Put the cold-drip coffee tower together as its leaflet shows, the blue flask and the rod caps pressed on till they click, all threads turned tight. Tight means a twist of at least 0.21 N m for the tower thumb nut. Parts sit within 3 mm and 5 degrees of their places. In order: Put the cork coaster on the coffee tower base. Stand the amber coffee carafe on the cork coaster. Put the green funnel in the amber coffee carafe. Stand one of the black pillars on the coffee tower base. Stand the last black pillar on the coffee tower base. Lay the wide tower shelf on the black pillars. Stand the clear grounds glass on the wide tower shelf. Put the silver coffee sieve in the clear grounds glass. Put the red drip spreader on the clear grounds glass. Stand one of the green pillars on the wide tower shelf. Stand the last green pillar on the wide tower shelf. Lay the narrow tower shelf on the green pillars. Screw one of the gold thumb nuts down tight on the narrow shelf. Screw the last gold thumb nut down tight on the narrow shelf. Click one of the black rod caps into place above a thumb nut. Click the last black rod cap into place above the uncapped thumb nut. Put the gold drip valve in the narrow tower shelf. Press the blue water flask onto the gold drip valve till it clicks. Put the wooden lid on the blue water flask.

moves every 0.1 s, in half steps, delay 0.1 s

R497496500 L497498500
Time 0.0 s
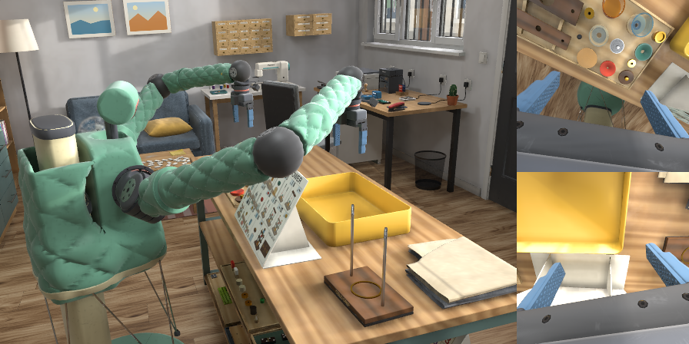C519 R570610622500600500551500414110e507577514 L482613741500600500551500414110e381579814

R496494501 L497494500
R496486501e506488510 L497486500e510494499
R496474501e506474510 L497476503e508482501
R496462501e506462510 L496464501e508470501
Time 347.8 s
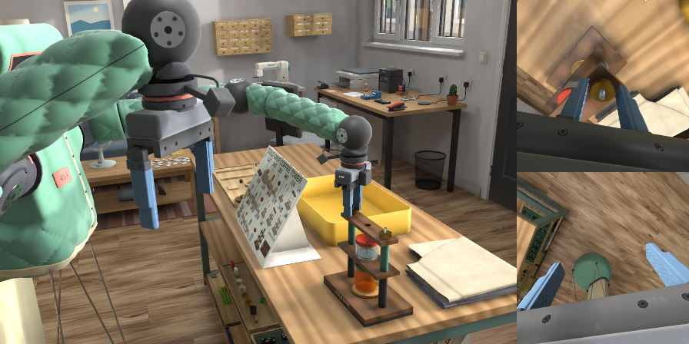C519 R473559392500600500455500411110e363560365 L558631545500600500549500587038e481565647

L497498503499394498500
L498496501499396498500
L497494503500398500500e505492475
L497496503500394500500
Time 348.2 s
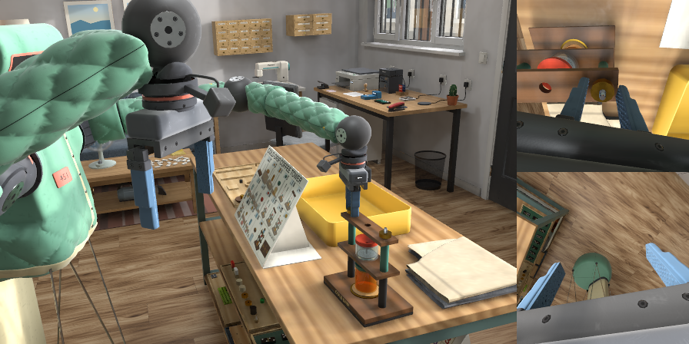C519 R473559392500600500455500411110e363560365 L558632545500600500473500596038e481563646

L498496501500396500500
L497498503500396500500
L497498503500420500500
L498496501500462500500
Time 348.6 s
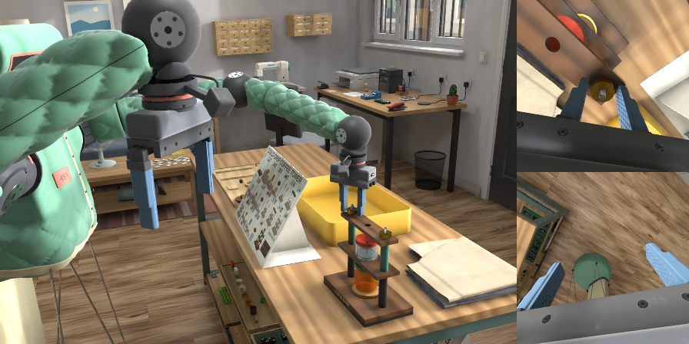C519 R473559392500600500455500411110e363560365 L558632545500600500416500554038e480560646

L498496501500490500500
hold
L497496503500500500482
hold
hold
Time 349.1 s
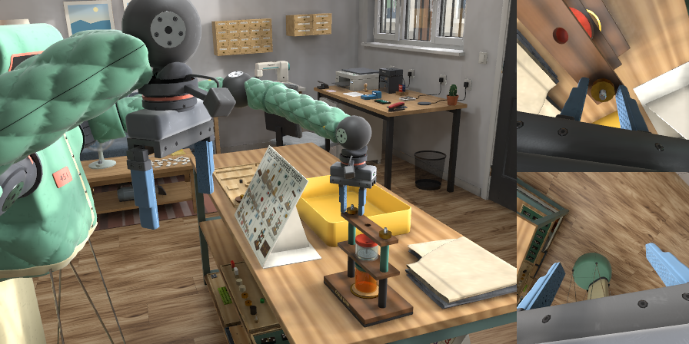C519 R473559392500600500455500411110e363560365 L558632545500600500414500550038e480560646

hold
hold
hold
L497496503500524500500
L497498503500566500490
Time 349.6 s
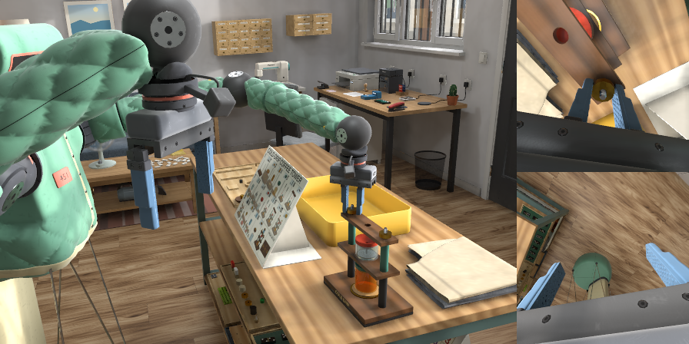C519 R473559392500600500455500411110e363560365 L558632545500600500415500552027e480560646

L497498503500596500500
L497498503500606500500
L497498503500604500500
L497496503500606500500e506518482
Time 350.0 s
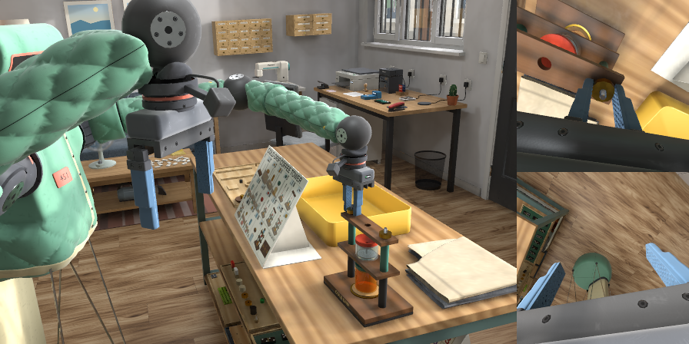C519 R473559392500600500455500411110e363560365 L558632545500600500468500595027e481564646

L497496503500604500500
L497498503500606500500
L497498503500606500500
L497498503500606500500
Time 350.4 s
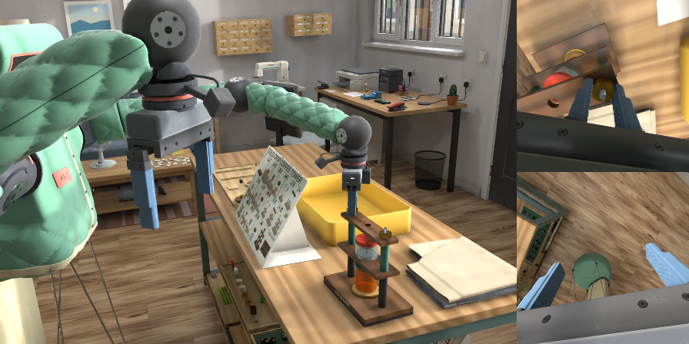C519 R473559392500600500455500411110e363560365 L558632545500600500545500589027e481566647

L497498503500606500500
L497498503500604500500
L497498503500608500500e506514479
L497498503500606500500
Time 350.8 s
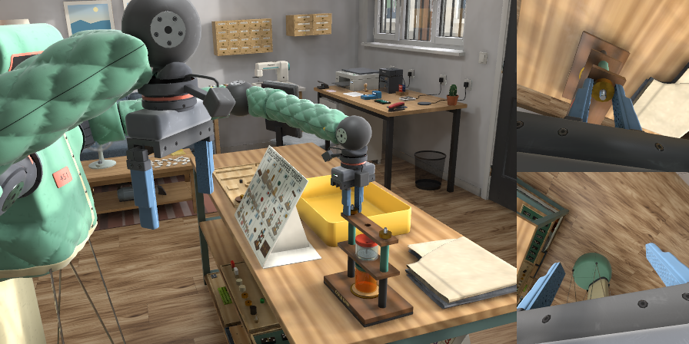C519 R473559392500600500455500411110e363560365 L558632545500600500595500531027e481568647

L497498503500606500500
L497498503500604500500
L497498503500606500500
L497498503500604500500
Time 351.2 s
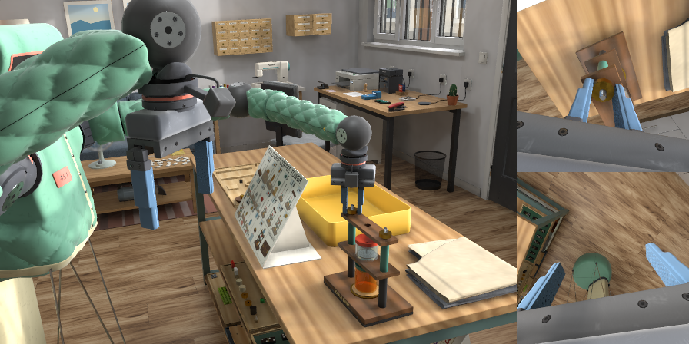C519 R473559392500600500455500411110e363560365 L558632545500600500589500454027e481570647

L497498503500584500500
L497498503500540500500
L497496503500514500500
hold
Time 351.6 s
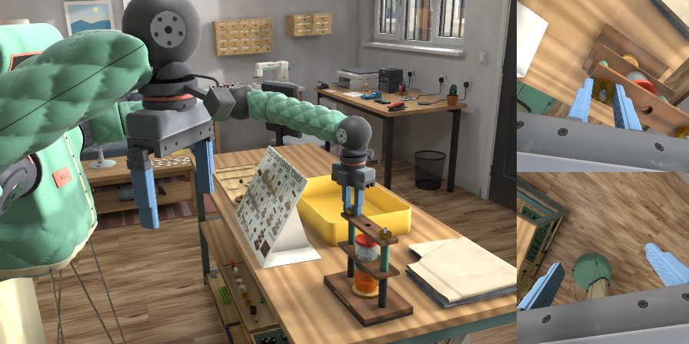C519 R473559392500600500455500411110e363560365 L558632545500600500560500420027e481571647

hold
L497496503500526500500
L497496503500544500500
L497496503500534500500
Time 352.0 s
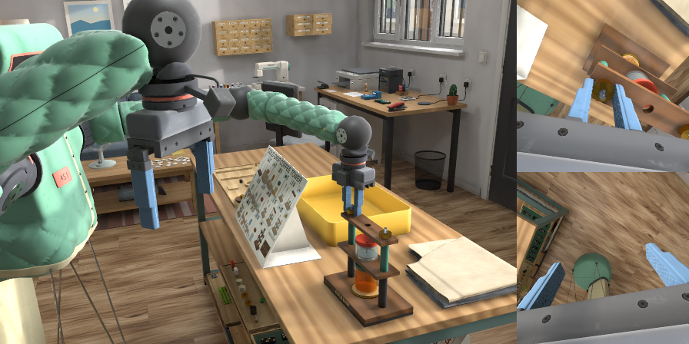C519 R473559392500600500455500411110e363560365 L558632545500600500550500414028e481571647

L497498503500514500490
L497498503500506500490
L497498503500504500490
hold
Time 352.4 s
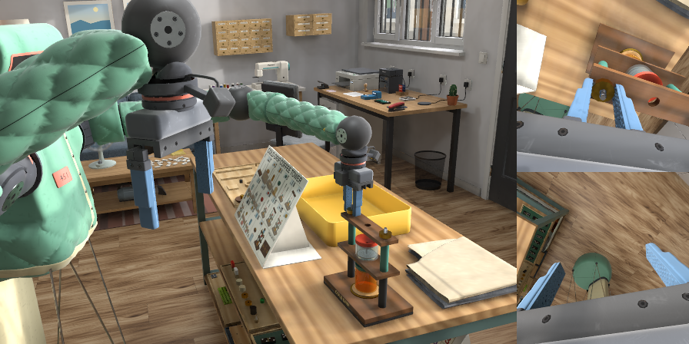C519 R473559392500600500455500411110e363560365 L558632545500600500541500409028e481571647

hold
L497498503500502500511
hold
hold
hold
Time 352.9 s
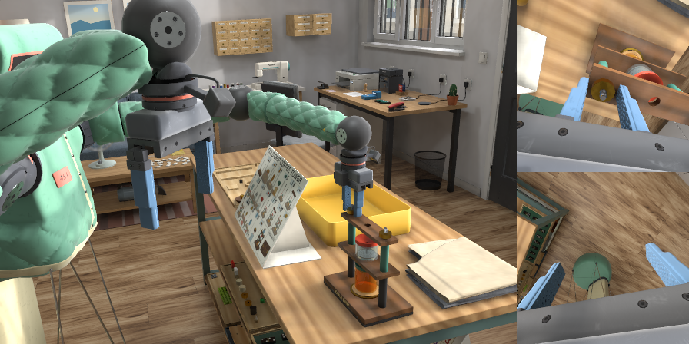C519 R473559392500600500455500411110e363560365 L558632545500600500541500409039e481571647

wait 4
L498496501
hold
L498496501
hold
hold
L497470505
L493444511
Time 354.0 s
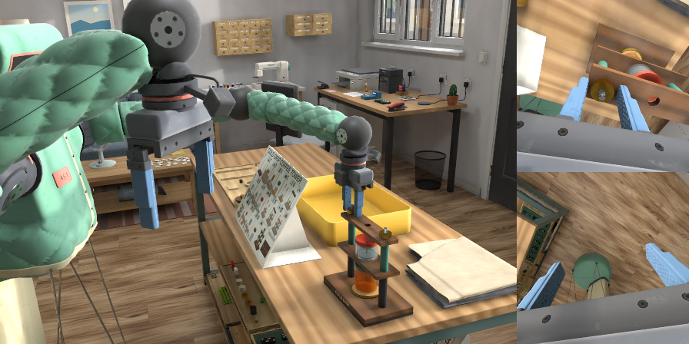C519 R473559392500600500455500411110e363560365 L558631545500600500541500409039e481570647

L486428533e495466510
L475430558500498500500
L468438582500494500500
L461456593501490502492
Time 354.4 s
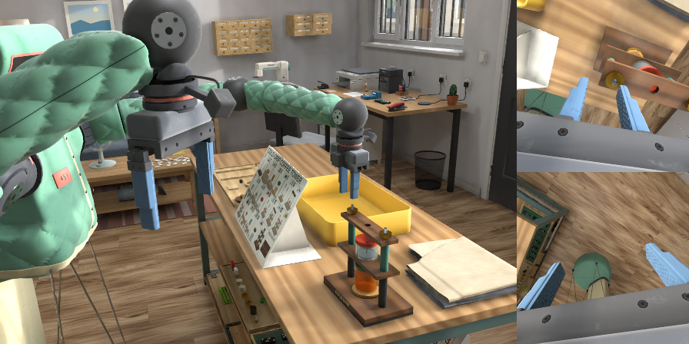C519 R473559392500600500455500411110e363560365 L555617554500600500542500409039e477562659

L462464598500484500500
L461470599498480501500
L460478602500478503500
L459484603501476502500e461498578
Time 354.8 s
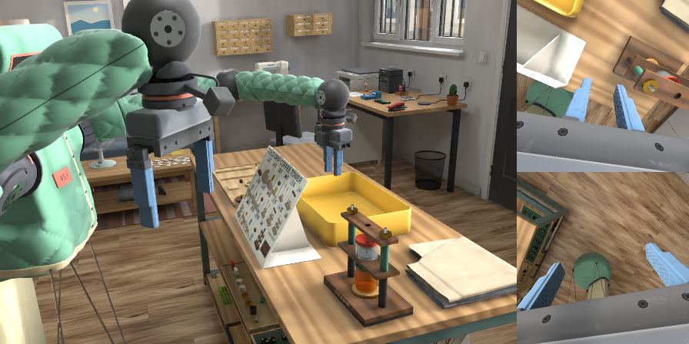C519 R473559393500600500455500411110e363560365 L547610575500600500552500415031e469560679

L459490603500474500500e460496573
L459496603500476500500
L459498603501476502500
L459498606500476503500
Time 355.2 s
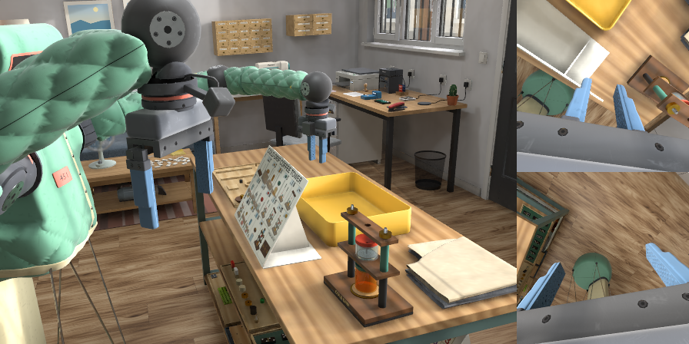C519 R473559392500600500455500411110e363560365 L538609597500600500567500426031e457560698

L460498602498476501500
L457498604500474500500e443506566
L457496604500476500500e441502563
L457496604500476500500
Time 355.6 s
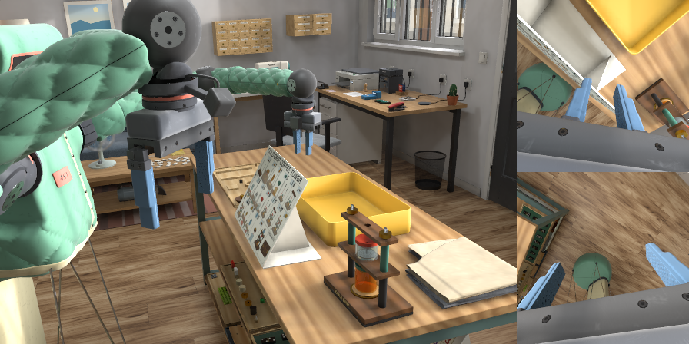C519 R473559393500600500455500411110e363560365 L530609619500600500580500440031e443561715

L459498603500476500500
L460498605501476502500
L460498602501476502500
L457498604500476500500e431510551
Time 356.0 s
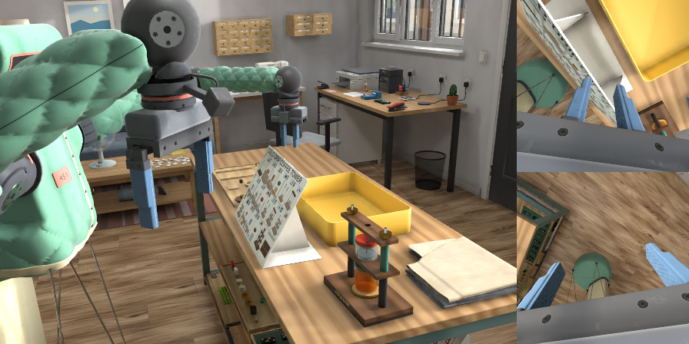C519 R473559392500600500455500411110e363560365 L521609641500600500589500455031e427564729

L457498604500476500500
L459496603500476500500
L459498603500476500500
L459500600501476502500
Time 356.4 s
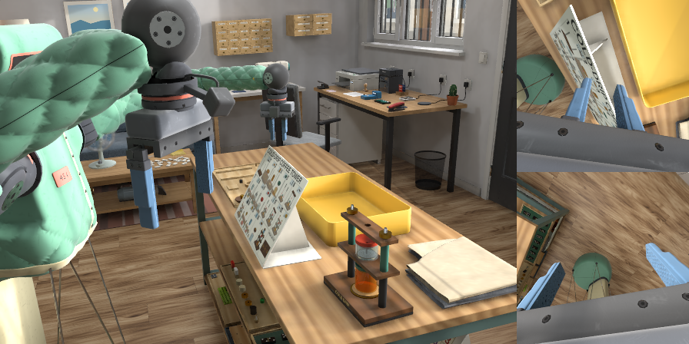C519 R473559392500600500455500411110e363560365 L513609663501600500596499472031e409567740

L459500603501476502500
L460500602500476500500e435514529
L459506603500476500500e430514528
L461516599500478500500e436516523
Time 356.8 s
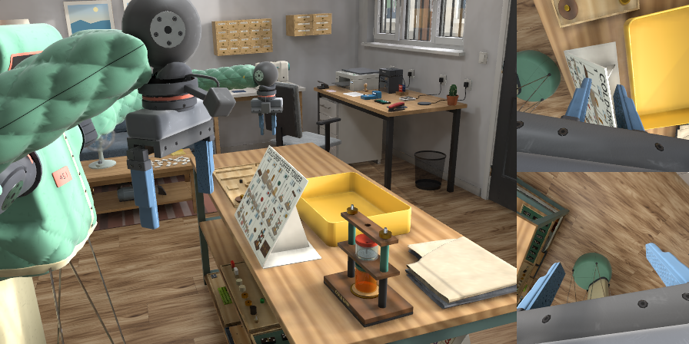C519 R473559393500600500455500411110e363560365 L504609685500600500599500490031e392571747

L463536592500478500500
L466554587500480500500
L468568582501482502500
L469570578500482500500
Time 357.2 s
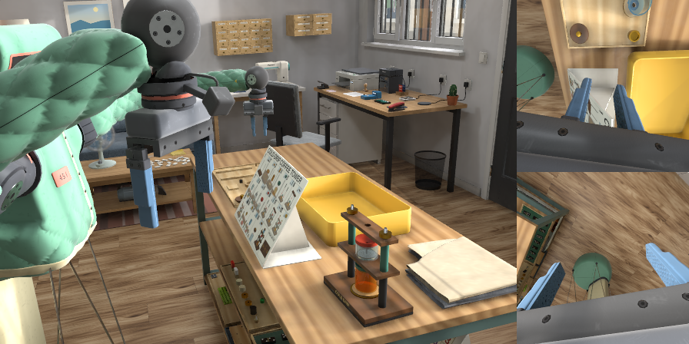C519 R473559393500600500455500411110e363560365 L497619704500600500600500505031e378577752

L468568577500482500500
L468570577502480499500
L468568577502480499500
L468568577500482500500
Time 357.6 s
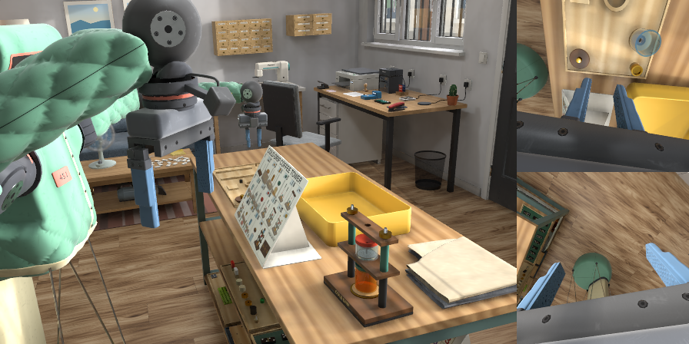C519 R473559393500600500455500411110e363560365 L490634721500600500598500519031e367581754

L468570577500484500500
L468568574500484500500
L467570575502486499500
L470568576502492499500
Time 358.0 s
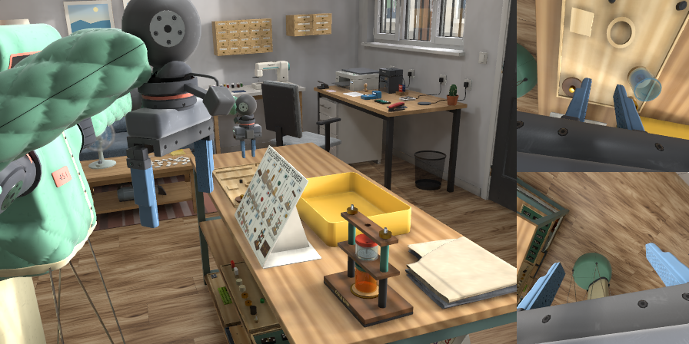C519 R473559393500600500455500411110e363560365 L484650737500600499595501531031e358583754

L468568577500496500500
L468566574
L473558565
L477548553
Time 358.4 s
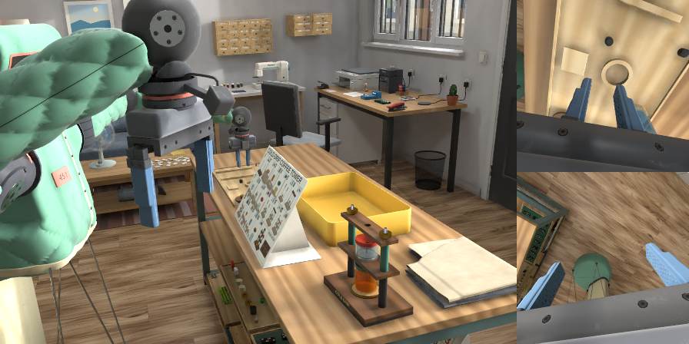C519 R473559393500600500455500411110e363560365 L478665754500600499594501534031e354584755

L483534538
L488520523
L493506511
L497498503
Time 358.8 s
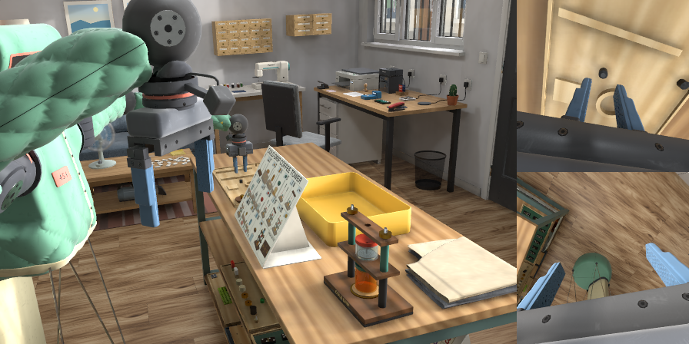C519 R473559393500600500455500411110e363560365 L475672761500600499594501534031e353584755

hold
hold
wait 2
L500496497
hold
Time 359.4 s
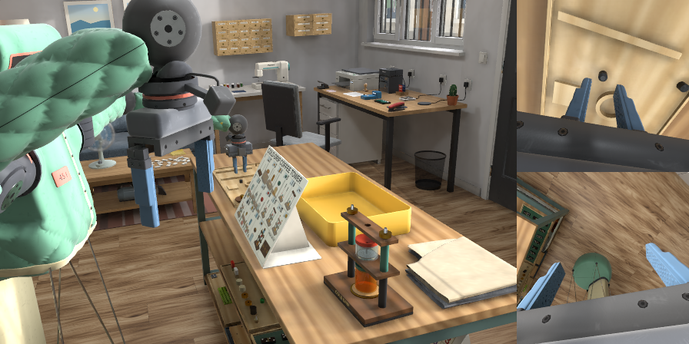C519 R473559393500600500455500411110e363560365 L475672761500600500594500534031e353584755

L500498497
hold
hold
hold
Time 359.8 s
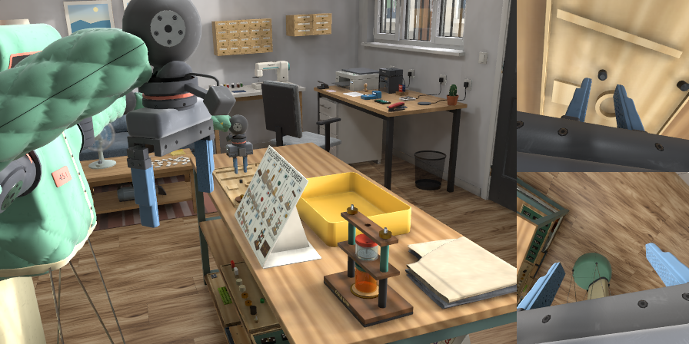C519 R473559393500600500455500411110e363560365 L475672761500600500594500534031e353584755

L496514498
L496534498
L497542500
L497538500
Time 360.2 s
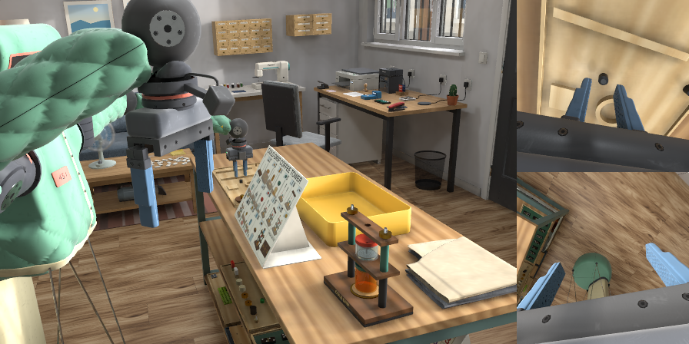C519 R473559393500600500455500411110e363560365 L475679761500600500594500534031e355584755

L499526498
L497516497
L497506497
L497500500
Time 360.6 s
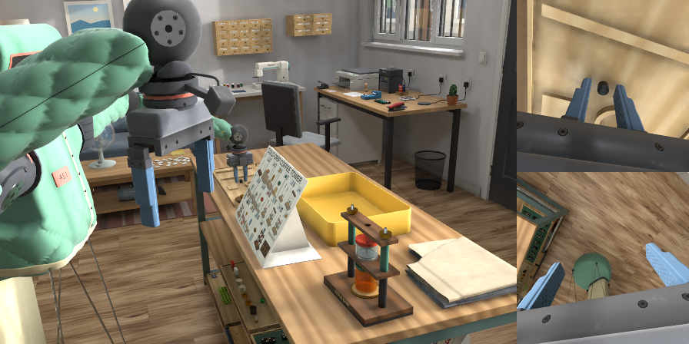C519 R473559393500600500455500411110e363560365 L475684761500600500594500534031e356585755

hold
L499496498502500499469
hold
hold
hold
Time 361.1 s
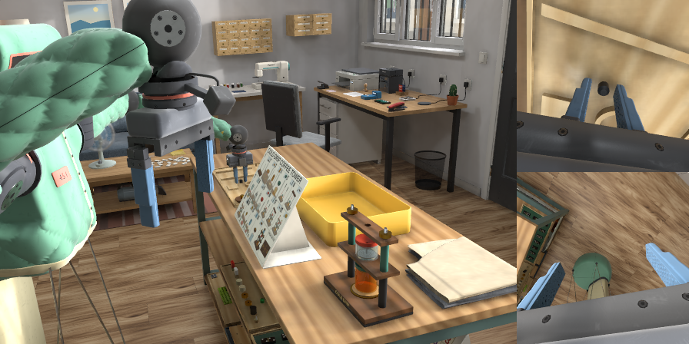C519 R473559393500600500455500411110e363560365 L475684761500600500594500534021e356584755

hold
hold
L499488498
L499474498
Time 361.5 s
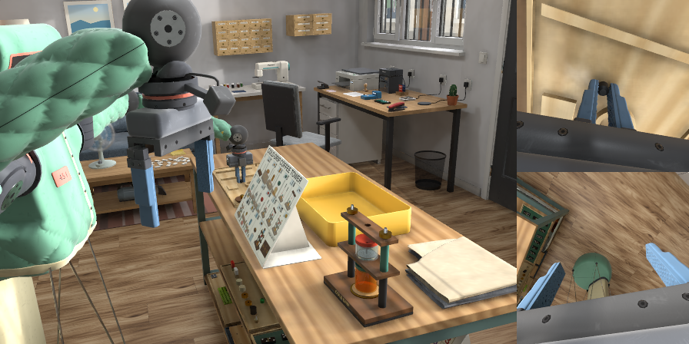C519 R473559393500600500455500411110e363560365 L475683761500600500594500534014e356584755

L497468500
L497470500
L497478500
L497488500
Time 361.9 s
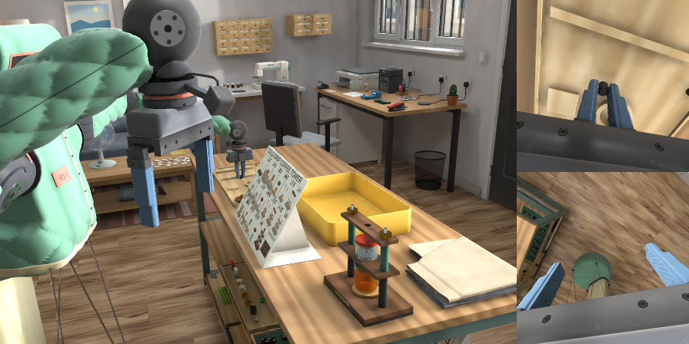C519 R473559393500600500455500411110e363560365 L475678761500600500594500534014e354584755

hold
hold
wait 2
L502472487
L508448472
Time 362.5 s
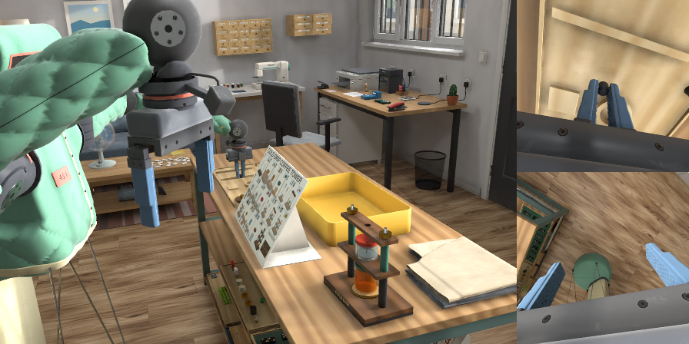C519 R473559393500600500455500411110e363560365 L475677761500600500594500534014e354584755

L518430450
L524426432
L529424423
L529424420
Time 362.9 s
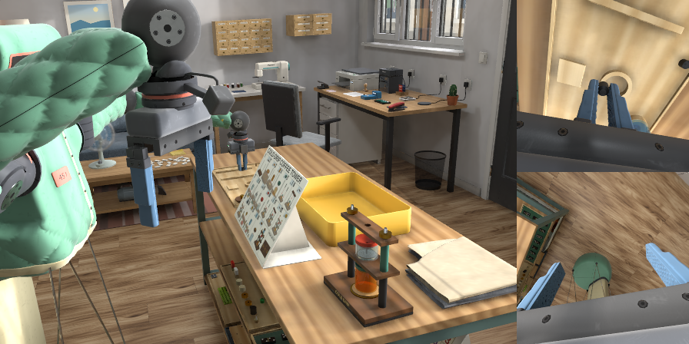C519 R473559393500600500455500411110e363560365 L479663749500600501594499534014e355583755

L528424419
L528426421
L528426421
L528426421
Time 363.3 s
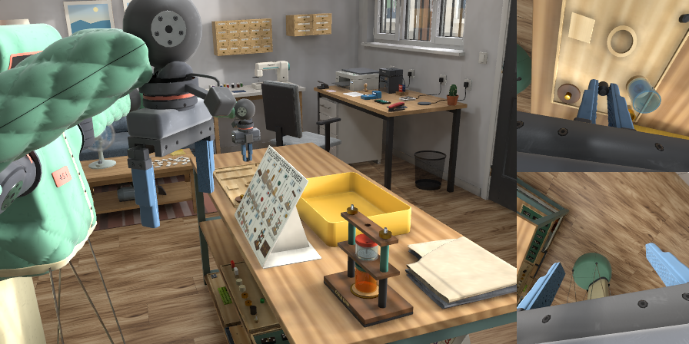C519 R473559393500600500455500411110e363560365 L486647732500600501594499534014e362582754

L528426421
L528424421
L526428423
Re507494502 L529426420e568482487
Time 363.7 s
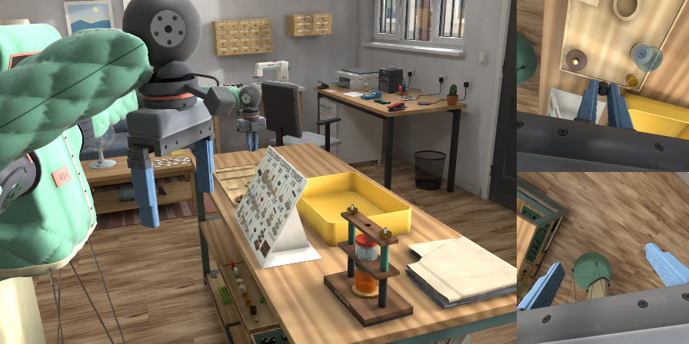C519 R473559393500600500455500411110e363560365 L492631715500600501594499534014e373581753

L528426421
L528424421
L528434419
L531440413
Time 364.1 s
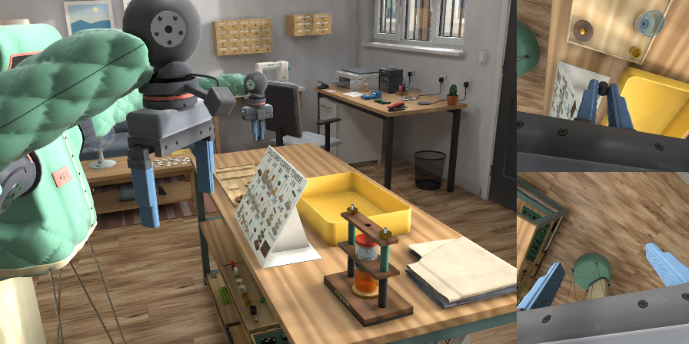C519 R473559393500600500455500411110e363560365 L499616698500600500594499534014e386577749

L535460408
L537480401e591480465
L538492397e591482462
L537496398e589486459
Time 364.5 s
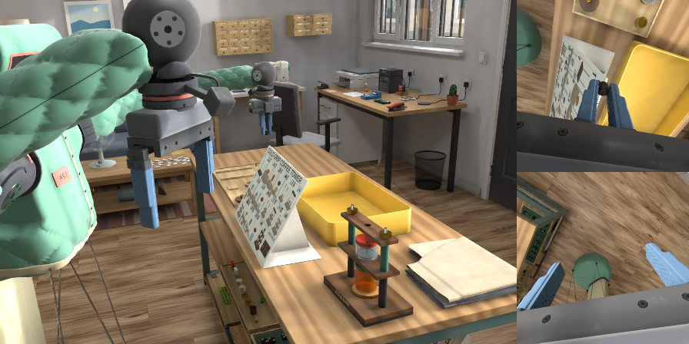C519 R473559393500600500455500411110e363560365 L507609677500600501594500534014e403573743

L537500395e593490452
L537498398e589492451
L537496401e588488446
L537498398
